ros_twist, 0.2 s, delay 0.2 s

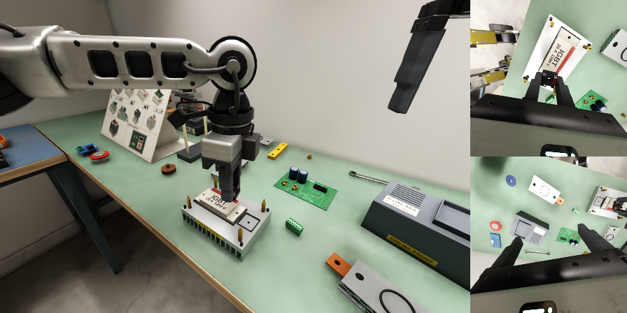R 361 -180 282, 0 0 -100, 0 100 0, 110. L 390 76 104, -1 1 -100, 99 -17 -1, 28. Base. Camera 129 17 327, 85 17 -50, 19 -98 0

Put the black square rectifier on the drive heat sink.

right_twist: {linear: {x: 0.000, y: 0.000, z: 0.000}, angular: {x: 0.00, y: 0.00, z: 0.00}}
right_gripper: {position: 0.110}
left_twist: {linear: {x: -0.013, y: -0.032, z: -0.101}, angular: {x: 0.01, y: -0.01, z: -0.13}}
left_gripper: {position: 0.018}
cmd_vel: {linear: {x: 0.000, y: 0.000}, angular: {z: 0.00}}
